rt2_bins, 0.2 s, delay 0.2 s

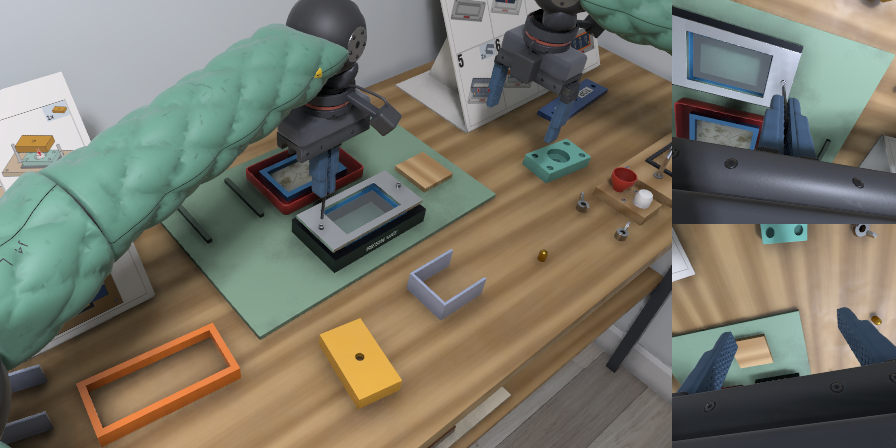R 718 -490 137, 0 0 -100, -100 -1 0, 100. L 772 -151 131, -5 0 -100, -5 100 0, 4. Base. Camera 302 246 667, 53 -48 -70, -63 -78 6

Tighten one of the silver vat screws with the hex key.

0 128 128 128 128 128 128 22 128 128 129 128 128 210 255 128 128 128
